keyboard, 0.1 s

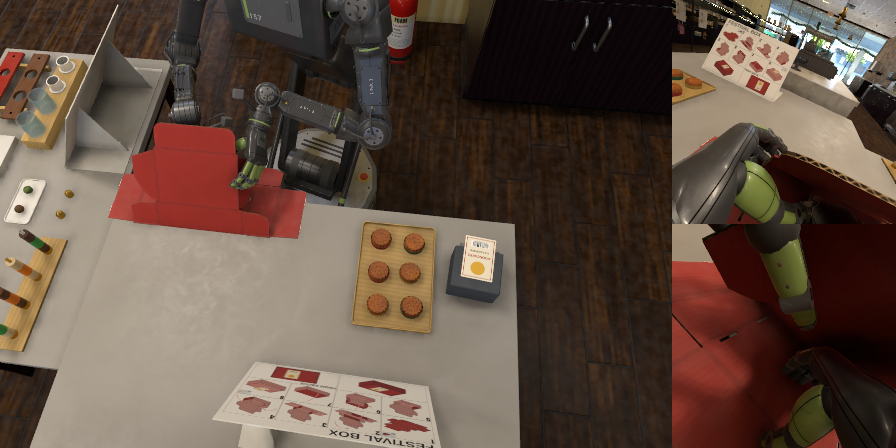R -403 1217 715, 1 100 -4, 12 -4 -99, 77, tips 14 1 124, 21 94 125, 4 93 124, -12 93 122, -28 94 107. L -321 1098 687, -75 52 -42, -46 4 89, 68, tips 15 -5 125, 21 -88 125, 4 -89 125, -13 -89 121, -28 -90 109. Base. Camera 2011, -3 90 43, 100 4 0

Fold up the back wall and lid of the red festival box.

R> x1 L> a2 r7 s20 i1 e2 x1
